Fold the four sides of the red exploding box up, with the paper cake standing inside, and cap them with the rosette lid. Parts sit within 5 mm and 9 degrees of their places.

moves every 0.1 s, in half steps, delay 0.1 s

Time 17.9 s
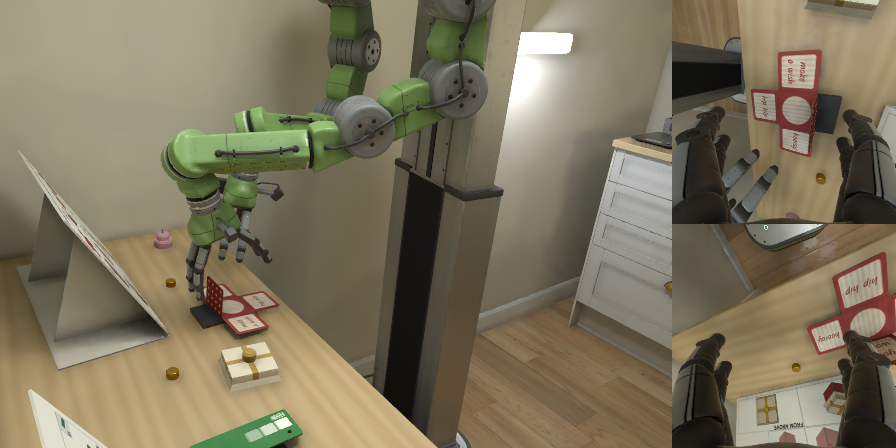C524 R447637526480598501521506402126t518426647i518574647m482574646r482426647e502581589 L452636489523596517423529444126t518574647i518426647m482426647r482574647e512562493

R573530498511498483500 L511470477494472500500
R587538495512498481500 L508484470492470501500
R589540494512498479500 L504496463487468500500
R579536496510498480500 L504506456485466501500
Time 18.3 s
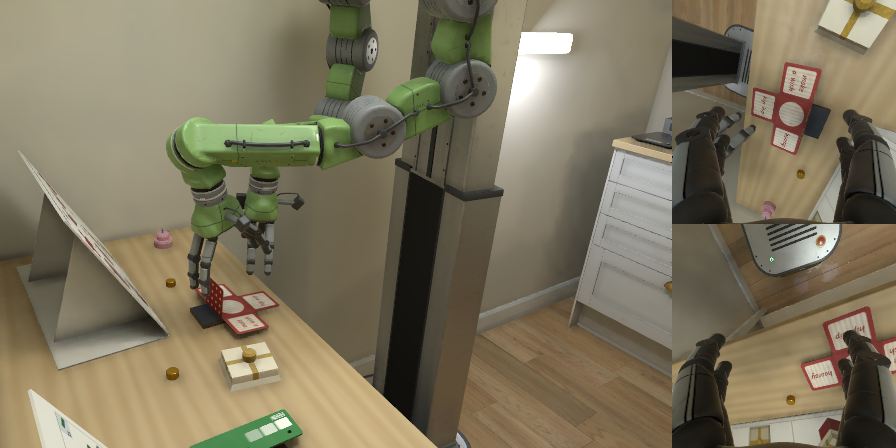C524 R463643525491599509523511403126t518426647i518574647m482574646r482426647e502581589 L454631484519597517436526428126t518574647i518426647m482426647r482574647e516562492

R564530497509500484500 L502508453484466502500
R544528497505500490500 L502510453482464502500
R527530499502500493500 L502510453481464500500
R513532502501500496500 L503508454481466500500
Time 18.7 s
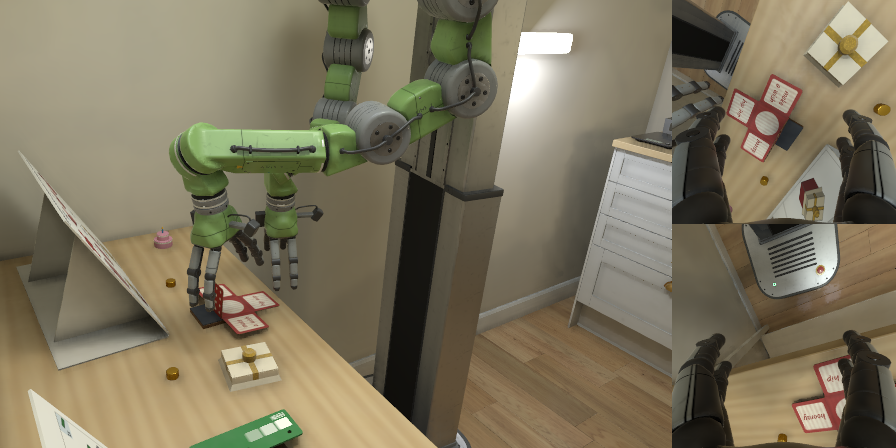C524 R474650524500599514524514404126t518426647i518574647m482574646r482426647e501581587 L454633473515598510457515411126t518574647i518426647m482426647r482574647e518564491

R504528501 L505508454484466502500
R500516500 L502508453482466502500
L503510454482466502500
L501510460484468502500
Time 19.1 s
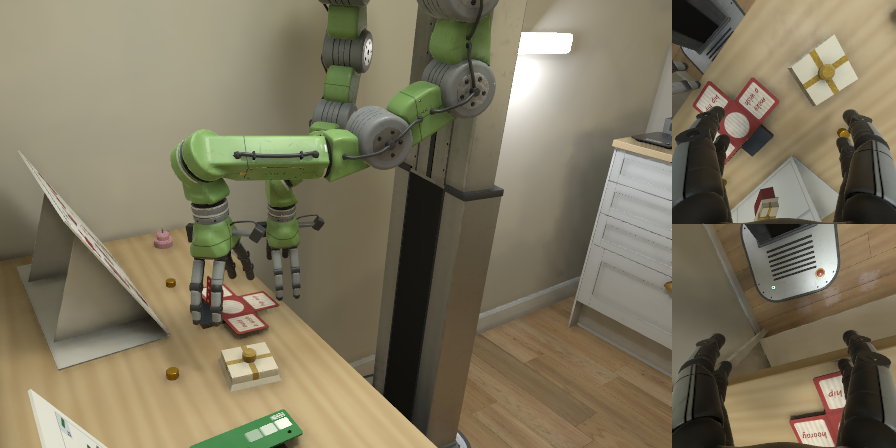C524 R475655524502599515524514404126t518426647i518574647m482574646r482426647e501582586 L455635463513599501480504402126t518574647i518426647m482426647r482574647e519566489

L505516471485472501500
R501500502 L505526490485482501500
L507538508484490502500
L509552526484496502500
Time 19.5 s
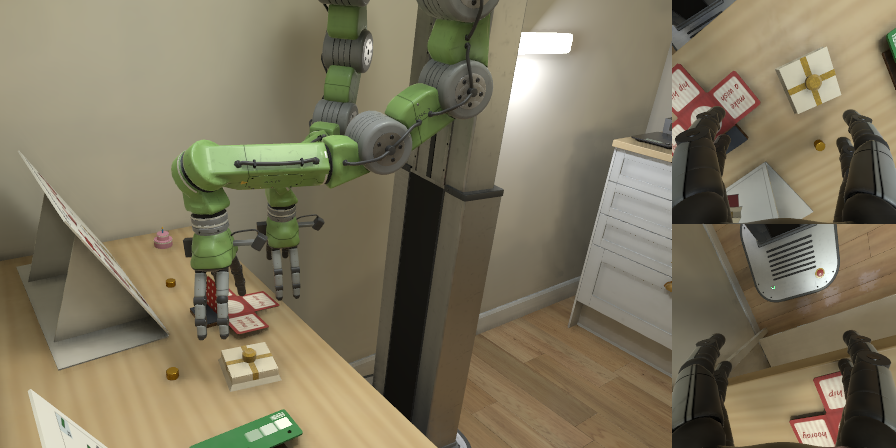C524 R475655524502599515525514404126t518426647i518574647m482574646r482426647e501582587 L455640458513599493497493400126t518574647i518426647m482426647r482574647e519568489

L511562537485500501500
L509556531490502501500
L507540519
Rm500499501 L503518509
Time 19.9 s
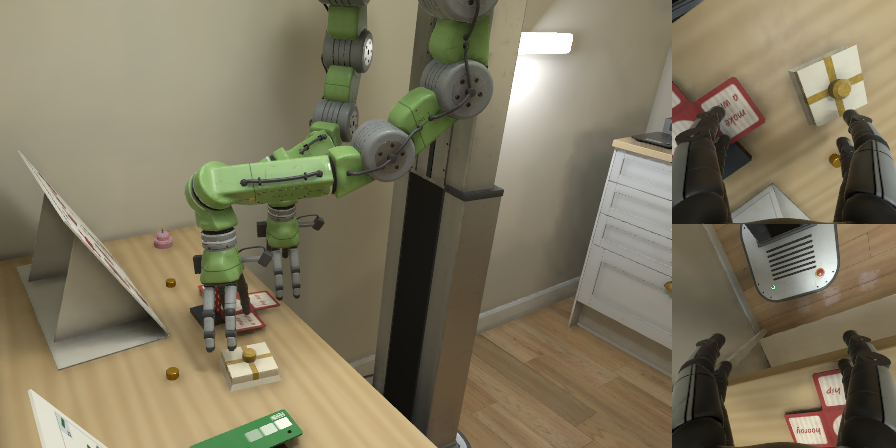C524 R475655524502599515524514404126t518426647i518574647m482575646r482426647e501582587 L457651464512598484498484401126t518574647i518426647m482426647r482574647e521573493

hold
hold
Rm500499500
Rm500499500
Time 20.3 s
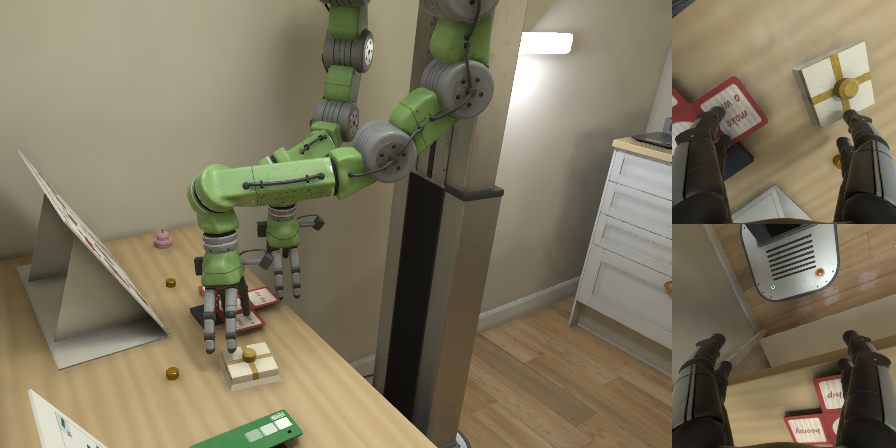C524 R475655524502599514524514404126t518426647i518574647m482574647r482426647e501582587 L456652464511598486498486401126t518574647i518426647m482427647r482574647e522573493

R501498502 L503506501m500499500
R498496501m500499500 L500504500
R492496494 L492502496m500499500
R483496489 L486502490m500499500e479490495
R478498486m500501500e491504480 L480502486e474484492
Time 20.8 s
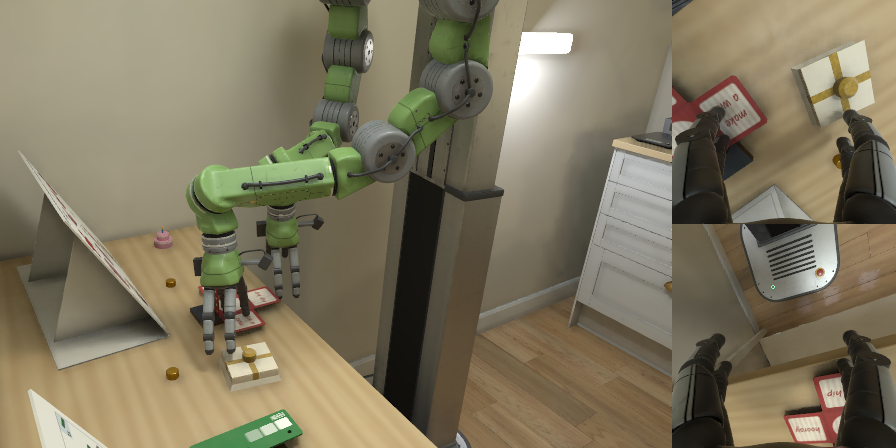C524 R475655524502599515524514404126t518426647i518574647m482573647r482426647e501582586 L456652464511598486498486401126t518574647i518426647m482425646r482574647e521573493

R477498483m500502499e490506478 L478502485e471486491
R477500483m500503499 L480502486m500503501e474494492
R478498485m500503499 L482500485m500504501
R483498487m500504499 L485500488
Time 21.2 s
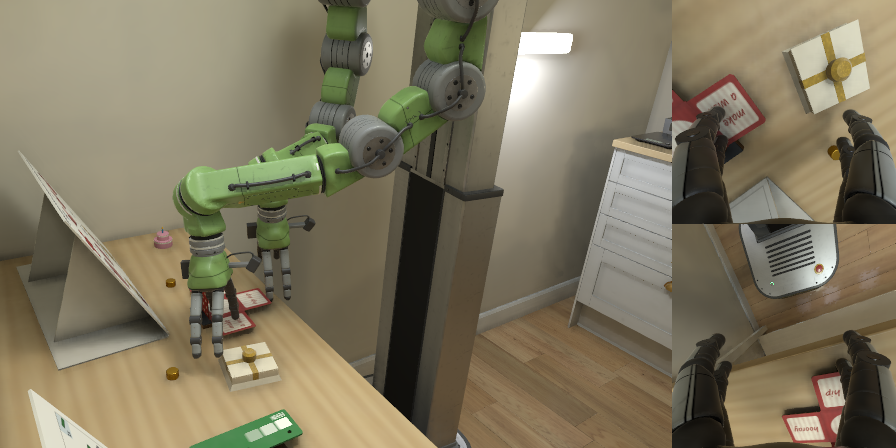C524 R470655521502599515525514404126t518426647i518574647m482572647r482426647e499583582 L451652461512598485498485401126t518574647i518426647m482424646r482574647e515570491

R488498489 L490500491m500504501
Rm500503499 L497502497
R497498499
L503502501m500504502
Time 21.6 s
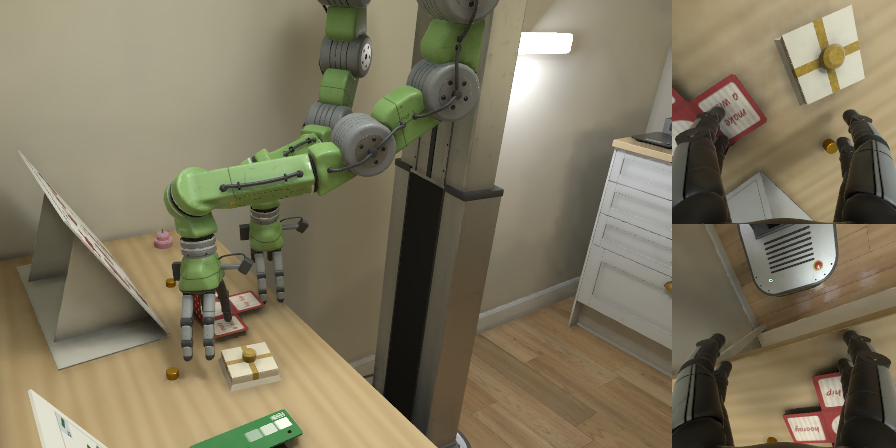C524 R467655519502599515525514404126t518426647i518574647m482574647r482426647e497583579 L448652459512598485498485401126t518574647i518426647m482425646r482574647e512569489

hold
R500500500m500502498 L502500499m500504502
R504502501500506500500 L502494499
R510502503500510500500m500503498 L503488501
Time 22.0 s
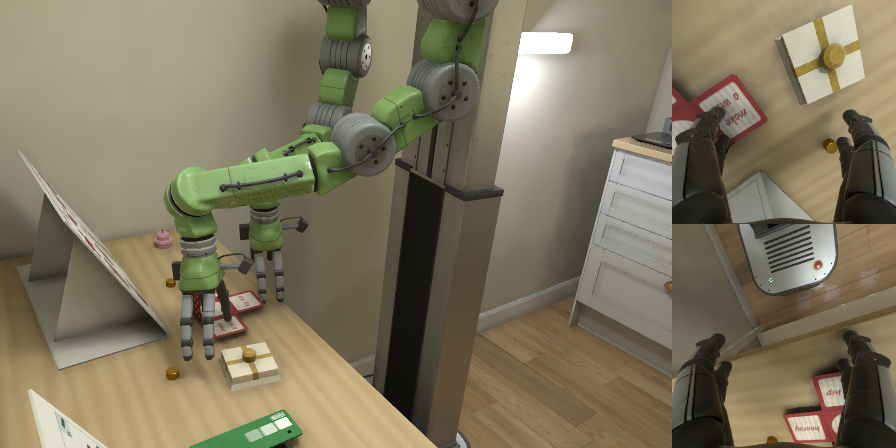C524 R467654519502599515525514404126t518426647i518574647m482573647r482426647e497583579 L448652459512598485498485401126t518574647i518426647m482426646r482574647e512569489

R513504506500510500500m500502499 L499488503502504499500
R515504505500510500500m500499501 L496494506504506499500m500499500
L496504508506504498500m500498499
R505500502 L499510509504504499500m500498499
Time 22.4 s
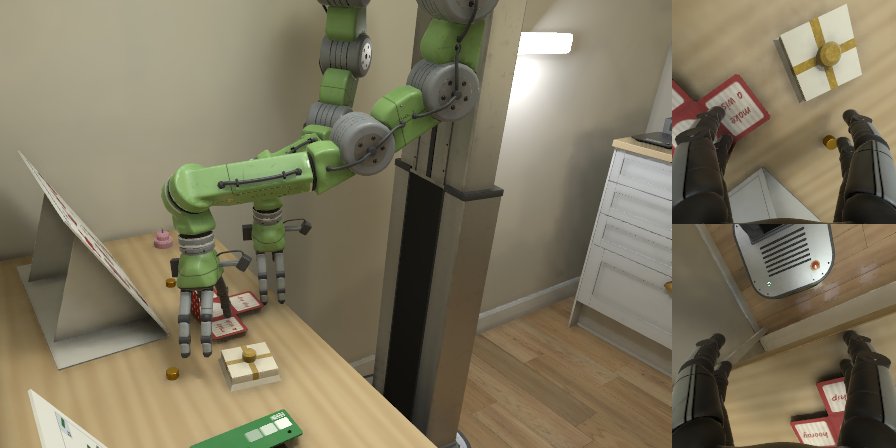C524 R469655519503599515517514402126t518426647i518574647m482576646r482426647e498583580 L448651459512598486495487401126t518574647i518426647m482428647r482574647e512569489

R501500504500500500500m500498501 L501514508
L503516509
Rm500497501 L504510505
Lm500499500
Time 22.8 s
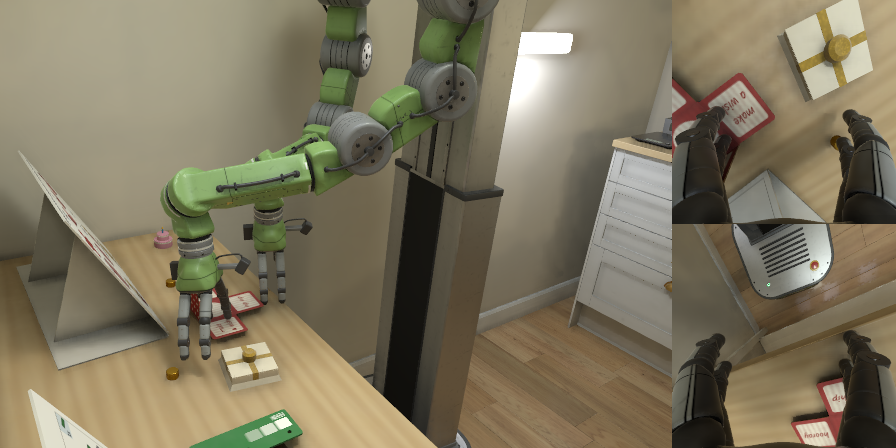C524 R469655519503599514517514402126t518426647i518574647m482575646r482426647e498583580 L447652460512599488493489401126t518574647i518426647m482427647r482574647e511569489

hold
Rm500498501
R500500500 L504508505
R495500498 Lm500498500
R490500495
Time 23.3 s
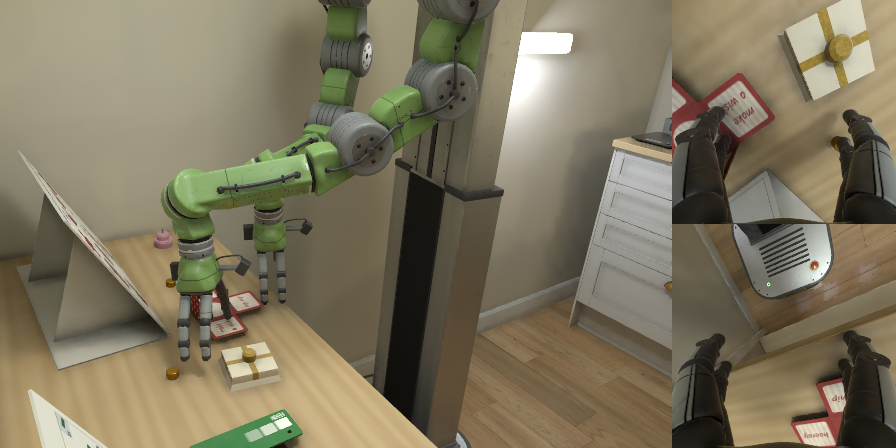C524 R469655519503599514517514402126t518426647i518574647m482574647r482426647e498583580 L447653460511599489494490401126t518574647i518426647m482427647r482574647e511569489

R490490497
R493478498 Lm500497499
R495470498
R490468497498500501500m500501500 Lm500498498
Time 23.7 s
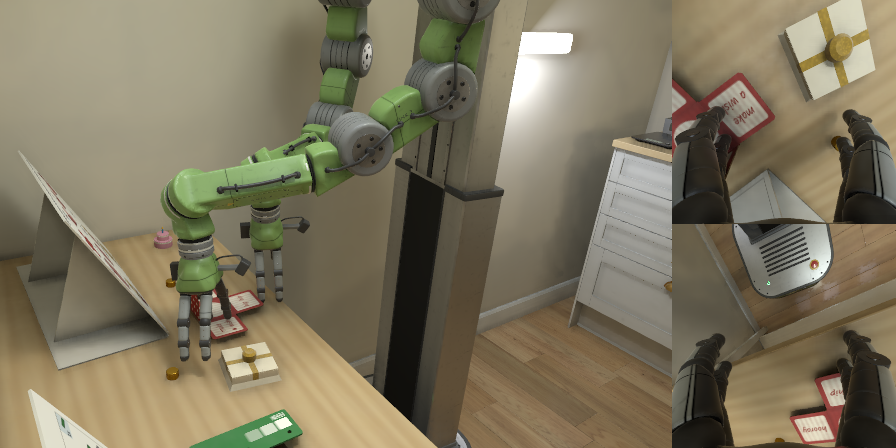C524 R468653519503599514517514402126t518426647i518574647m482572647r482426647e497582579 L447653460511599490494490401126t518574647i518426647m482427647r482574647e511569489

R485466495
R481466490496502499500m500502499
R476468485m500502499 Lm500497499
R471472485498502501500
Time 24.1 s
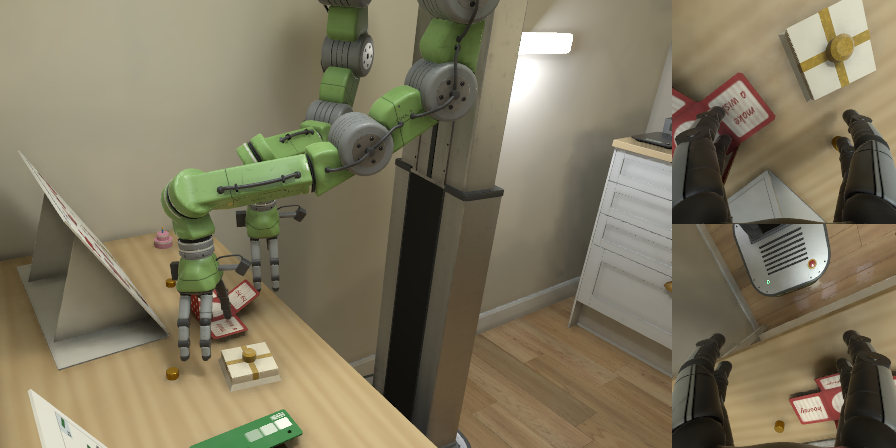C524 R465646517503599513518512402126t518426647i518574647m482572648r482426647e497581579 L447653460511599489494490401126t518574647i518426647m482427646r482574647e511569489

R468478482498502501500m500503499
R467484480 Lm500497499
R466494480497500499500m500502499
R468504482496500499500
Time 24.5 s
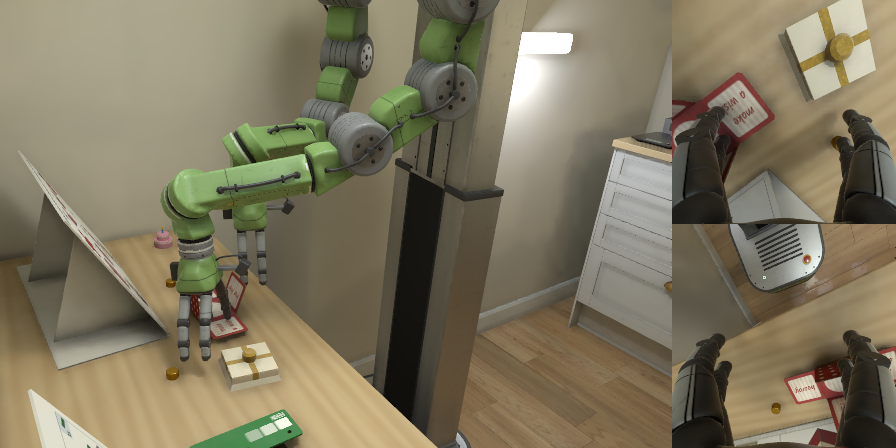C524 R459642513503599511517510402126t518426647i518574647m482574647r482426647e494580574 L447653460511599489494490401126t518574647i518426647m482426646r482574647e511569489

R469512483
R469516483
R473518484496500501500
R479520488m500499500
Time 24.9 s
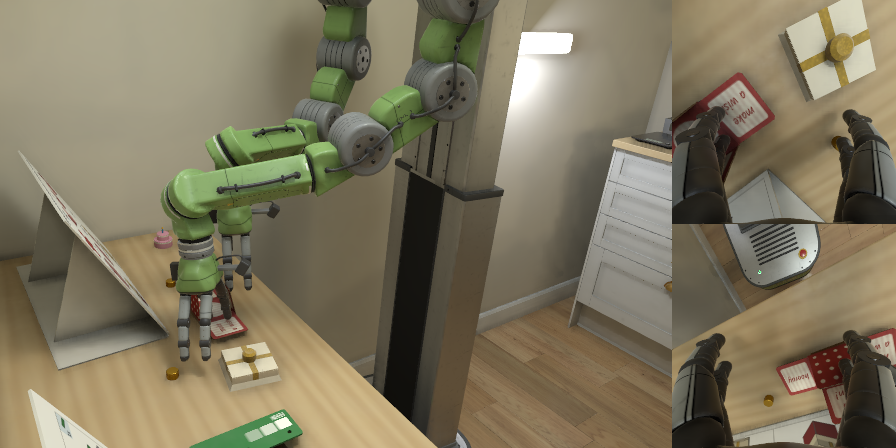C524 R452644509504599509517509402126t518426647i518574647m482575646r482426647e490579569 L447653460511599489494490401126t518574647i518426647m482426646r482574647e511569489

R485518493
R490516497 L504500501497500499500m500498500
R496512499 L500468487499500498500
R498512501m500499501 L492430471504500499500
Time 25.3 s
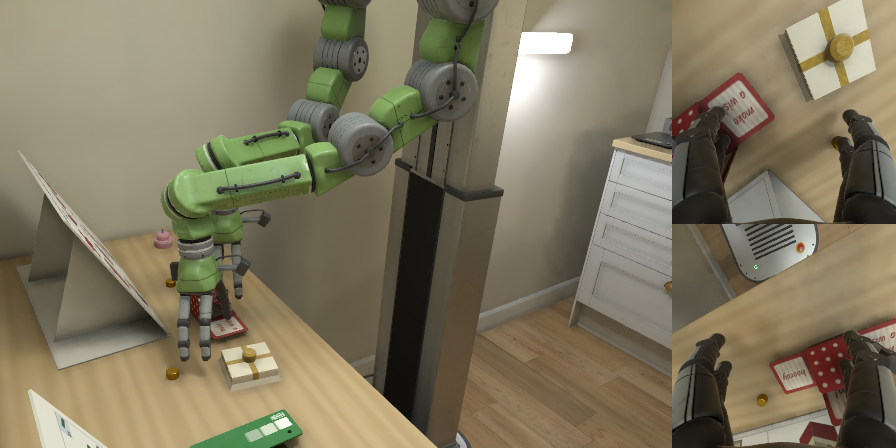C524 R449648507504600508517507402126t518426647i518574647m482575646r482426647e488579567 L447653460512599490494490401126t518574647i518426647m482425646r482574647e511569489

R498524501 L489412462506500500500
R497530499m500498501 L491422463m500501500
R500522500500500500500m500498501 L494452477502500499500
hold
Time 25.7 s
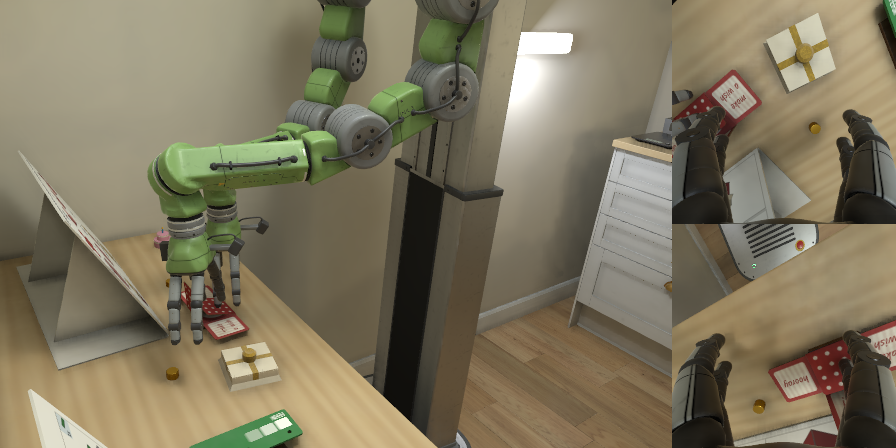C524 R448652507504600508517507402126t518426647i518574647m482575646r482426647e487580566 L445638454511599493494493400126t518574647i518426647m482424646r482574647e510564486

Rm500498501
hold
L500498500
hold
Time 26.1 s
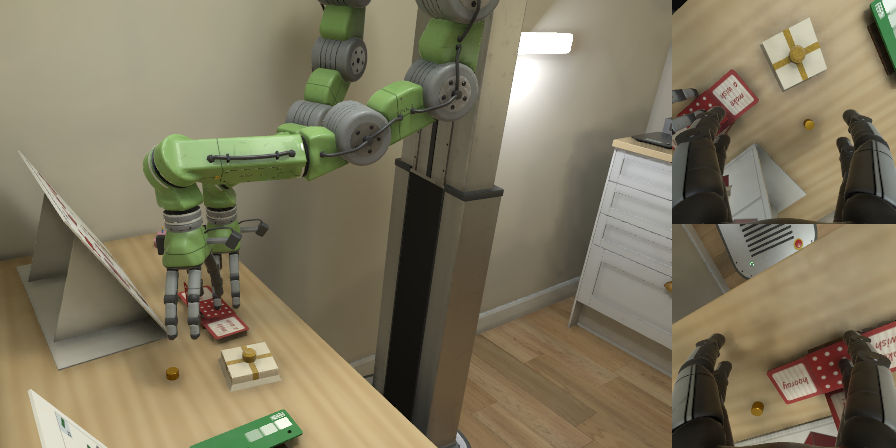C524 R448653506504600506517506402126t518426647i518574647m482575646r482426647e487580566 L445636453512599493494494400126t518574647i518426647m482426647r482574647e509563485

R503490503
R508476506
R517462511m500498501
R528460520
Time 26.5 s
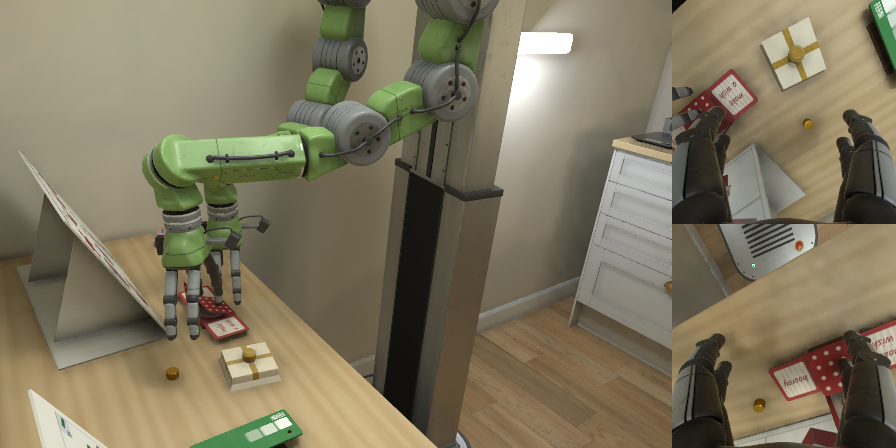C524 R448650507504600507517506402126t518426647i518574647m482573647r482426647e488580567 L445636452512599493494494400126t518574647i518426647m482426647r482574647e509563485

R543466527m500500499
R551476531m500501499
R543482527
R529484517
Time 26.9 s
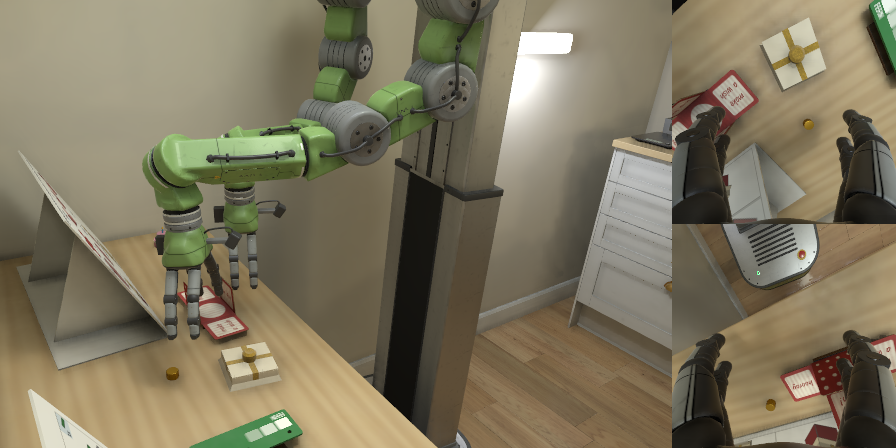C524 R457643512503600507517507402126t518426647i518574647m482573647r482426647e493580573 L445636452512599493494494400126t518574647i518426647m482426647r482574647e509563485

R513490508m500501500
hold
hold
hold
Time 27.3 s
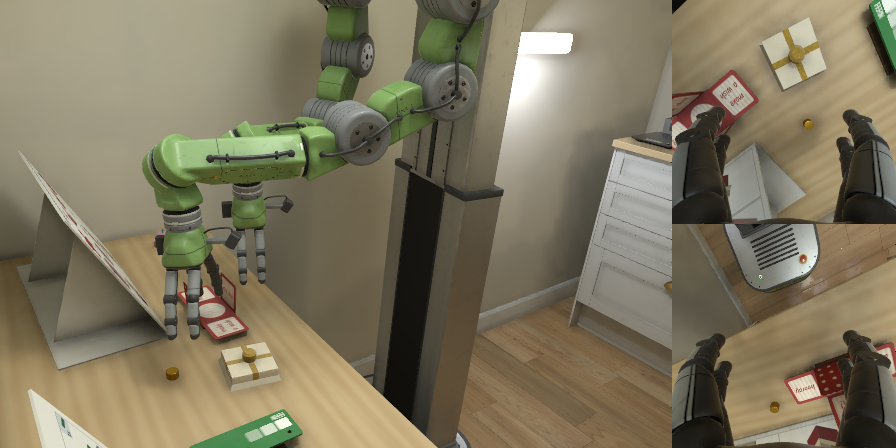C524 R459642514504600508517507402126t518426647i518574647m482574647r482426647e495580576 L445636452512599493494494400126t518574647i518426647m482426647r482574647e509563485

hold
hold
R503498503 L503498503
R503498503
